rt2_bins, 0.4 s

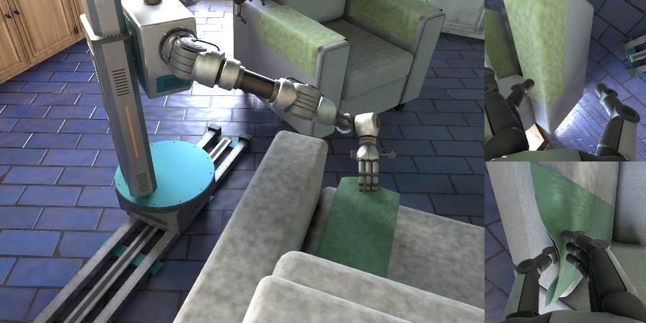R 567 -617 459, -42 -70 -58, -43 -40 81, 2, tips 0 -12 146, 23 3 146, 0 8 148, -23 6 147. L 578 301 754, 57 2 -82, -82 -1 -57, 100, tips 0 60 145, 23 -102 129, 0 -58 147, -23 -102 129. Base. Camera -278 -1344 1476, 33 67 -66, 90 -44 0

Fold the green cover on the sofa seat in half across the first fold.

0 123 123 138 138 120 125 255 128 128 128 128 129 128 128 128 128 128 128 128 128 128 128 128 128 128 52 128 128 128 128 128 128 128 128 128 128 128 128 128 128 128
